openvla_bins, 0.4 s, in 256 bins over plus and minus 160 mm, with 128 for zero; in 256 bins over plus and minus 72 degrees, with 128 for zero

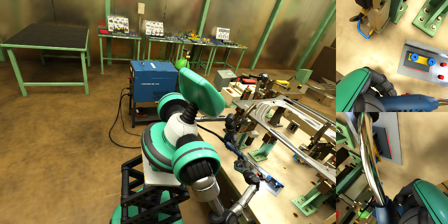R 493 298 1170, 1 -84 54, -13 54 83, 22, tips 14 22 124, 14 74 125, 6 45 63, -10 43 56, -22 42 51. L 462 253 1189, 15 95 -28, -9 -27 -96, 27, tips 15 -27 124, 20 -69 125, 4 -69 126, -13 -67 122, -28 -66 109. Base. Camera 1631, 15 -82 -55

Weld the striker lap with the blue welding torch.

126 127 130 128 128 128 19 128 125 130 128 131 130 128 128 128 128 128 128 128 128 128 126 127 130 128 128 128 32 128 128 128 128 128 128 128 128 128 128 128 128 128 128 128 128 128 128
